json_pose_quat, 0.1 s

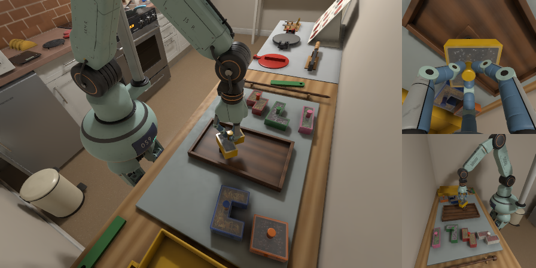R 460 57 139, -1 -1 -100, 97 26 -1, 11, tips 0 -14 146, 11 6 146, -11 7 146. Base. Camera 611 -338 609, -38 56 -74, 88 47 -10
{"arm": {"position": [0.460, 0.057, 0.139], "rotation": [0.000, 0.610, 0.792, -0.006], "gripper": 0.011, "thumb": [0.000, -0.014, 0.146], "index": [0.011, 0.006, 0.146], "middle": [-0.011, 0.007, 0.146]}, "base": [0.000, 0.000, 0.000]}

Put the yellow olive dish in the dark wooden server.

{"arm": {"position": [0.480, 0.096, 0.138], "rotation": [-0.001, 0.741, 0.671, -0.006], "gripper": 0.000, "thumb": [0.000, 0.004, 0.136], "index": [-0.013, -0.008, 0.130], "middle": [0.012, -0.006, 0.130]}}
